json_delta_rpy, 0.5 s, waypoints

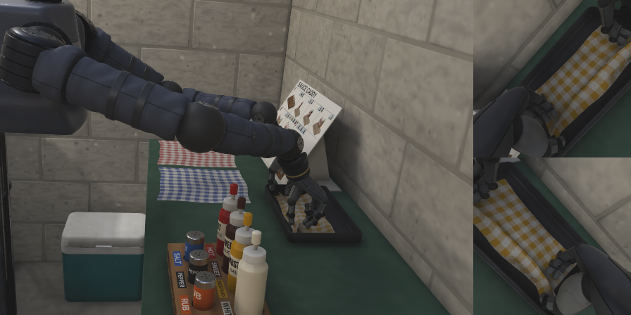R 665 -75 37, -17 -4 -98, 96 21 -18, 29, tips 15 25 124, 23 69 126, 6 69 125, -10 40 66, -21 39 60. L 659 128 38, -17 3 -99, -96 20 17, 31, tips 15 -23 124, 21 -69 125, 4 -69 125, -13 -69 121, -28 -71 109. Base. Camera 300 -1231 605, 15 93 -33, 99 -13 9

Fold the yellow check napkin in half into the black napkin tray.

{"right": {"position": {"x": 25.2, "y": 0.0, "z": 23.4}, "rotation": {"roll": 1.0, "pitch": -4.0, "yaw": -0.1}, "grip": 0.52, "thumb": {"thumb_x": 0.0, "thumb_y": -11.0, "thumb_z": 0.0}, "index": {"index_x": 0.0, "index_y": 10.0, "index_z": 0.0}, "middle": {"middle_x": 0.0, "middle_y": 10.0, "middle_z": 0.0}, "ring": {"ring_x": 0.0, "ring_y": 0.0, "ring_z": 0.5}, "little": {"little_x": 0.2, "little_y": 0.1, "little_z": 0.0}}, "left": {"position": {"x": 31.2, "y": -2.2, "z": 21.6}, "rotation": {"roll": -0.6, "pitch": -4.0, "yaw": 0.0}, "grip": 0.52, "thumb": {"thumb_x": 0.0, "thumb_y": 10.0, "thumb_z": 0.0}, "index": {"index_x": 0.0, "index_y": -10.0, "index_z": 0.0}, "middle": {"middle_x": 0.0, "middle_y": -10.0, "middle_z": 0.0}, "ring": {"ring_x": 0.0, "ring_y": -10.0, "ring_z": 0.0}, "little": {"little_x": 0.1, "little_y": -11.0, "little_z": 0.2}}}
